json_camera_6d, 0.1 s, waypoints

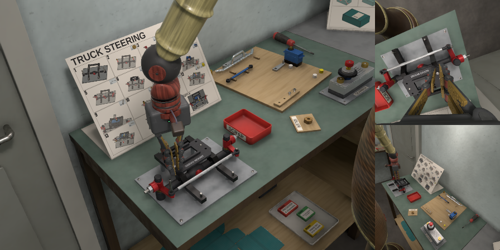R -32 95 971, 8 79 61, -94 27 -23, 10. Base. Camera 1621, -7 -79 -61
{"arm": {"position": [-0.032, 0.095, 0.971], "rotation": [0.346, 0.550, -0.761, -0.935, 0.268, -0.231], "gripper": 0.010}, "base": [0.000, 0.000, 0.000]}

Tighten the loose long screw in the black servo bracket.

{"arm": {"position": [-0.028, 0.093, 0.973], "rotation": [0.762, 0.348, -0.547, -0.644, 0.504, -0.576], "gripper": 0.012}, "base": [0.001, 0.000, 0.000]}
